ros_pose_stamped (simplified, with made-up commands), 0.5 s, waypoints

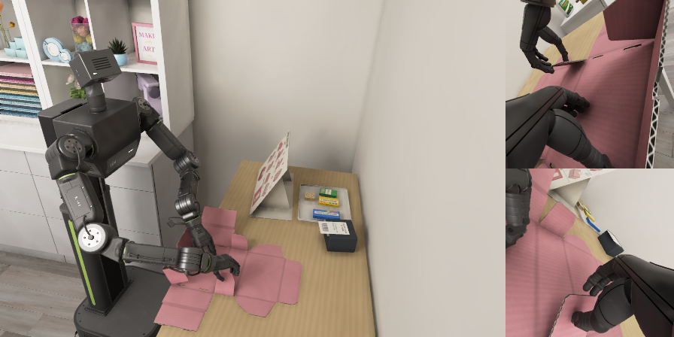R 634 -203 53, 24 13 -96, 53 81 24, 30, tips 13 16 105, 17 58 105, 3 59 105, -11 59 102, -23 58 91. L 488 -106 15, 2 5 -100, -83 56 1, 81, tips 13 10 103, 18 -89 104, 3 -90 106, -10 -90 102, -23 -87 86. Base. Camera 944 -1017 979, -24 83 -50, 96 29 3
right_pose: {position: {x: 0.6340, y: -0.2032, z: 0.0533}, orientation: {x: 0.290, y: 0.947, z: 0.100, w: 0.095}}
right_gripper: {position: 0.0298}
right_thumb: {thumb_x: 0.0129, thumb_y: 0.0163, thumb_z: 0.1047}
right_index: {index_x: 0.0174, index_y: 0.0584, index_z: 0.1054}
right_middle: {middle_x: 0.0033, middle_y: 0.0591, middle_z: 0.1055}
right_ring: {ring_x: -0.0105, ring_y: 0.0591, ring_z: 0.1019}
right_little: {little_x: -0.0234, little_y: 0.0578, little_z: 0.0915}
left_pose: {position: {x: 0.4881, y: -0.1058, z: 0.0153}, orientation: {x: -0.469, y: 0.883, z: 0.019, w: 0.021}}
left_gripper: {position: 0.0806}
left_thumb: {thumb_x: 0.0129, thumb_y: 0.0104, thumb_z: 0.1030}
left_index: {index_x: 0.0181, index_y: -0.0893, index_z: 0.1040}
left_middle: {middle_x: 0.0035, middle_y: -0.0896, middle_z: 0.1055}
left_ring: {ring_x: -0.0104, ring_y: -0.0899, ring_z: 0.1022}
left_little: {little_x: -0.0234, little_y: -0.0871, little_z: 0.0862}
base: {forward: 0.0000, left: 0.0000, turn_left: 0.000}

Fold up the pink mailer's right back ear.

right_pose: {position: {x: 0.6301, y: -0.2320, z: 0.0594}, orientation: {x: 0.192, y: 0.972, z: 0.068, w: 0.120}}
right_gripper: {position: 0.0179}
right_thumb: {thumb_x: 0.0129, thumb_y: 0.0185, thumb_z: 0.1047}
right_index: {index_x: 0.0174, index_y: 0.0485, index_z: 0.1055}
right_middle: {middle_x: 0.0033, middle_y: 0.0483, middle_z: 0.1056}
right_ring: {ring_x: -0.0106, ring_y: 0.0538, ring_z: 0.1020}
right_little: {little_x: -0.0235, little_y: 0.0483, little_z: 0.0915}
left_pose: {position: {x: 0.4874, y: -0.1052, z: 0.0084}, orientation: {x: -0.468, y: 0.883, z: 0.033, w: 0.012}}
left_gripper: {position: 0.0801}
left_thumb: {thumb_x: 0.0131, thumb_y: 0.0119, thumb_z: 0.1020}
left_index: {index_x: 0.0181, index_y: -0.0894, index_z: 0.1047}
left_middle: {middle_x: 0.0045, middle_y: -0.0870, middle_z: 0.1071}
left_ring: {ring_x: -0.0103, ring_y: -0.0899, ring_z: 0.1017}
left_little: {little_x: -0.0236, little_y: -0.0882, little_z: 0.0853}
base: {forward: 0.0002, left: 0.0001, turn_left: 0.000}
